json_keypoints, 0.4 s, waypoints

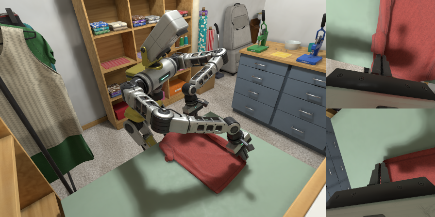R 625 -118 825, 39 20 -90, -29 -90 -32, 4. L 327 -30 851, 21 0 -98, -29 -96 -6, 3. Base. Camera 667 -780 1523, -49 66 -57, 83 56 -7
{"right": {"points": [578.0, -142.2, 933.0, 628.0, -107.3, 829.0, 621.1, -129.0, 821.2]}, "left": {"points": [301.6, -29.4, 967.9, 323.9, -40.9, 849.9, 330.5, -18.7, 851.3]}, "base": [0.0, 0.0, 0.000]}

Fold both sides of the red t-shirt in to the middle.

{"right": {"points": [569.6, -168.9, 919.0, 623.9, -121.1, 822.5, 616.9, -143.2, 811.0]}, "left": {"points": [287.9, -61.8, 955.3, 313.4, -64.7, 837.6, 319.4, -44.7, 840.3]}, "base": [0.0, -0.1, 0.000]}
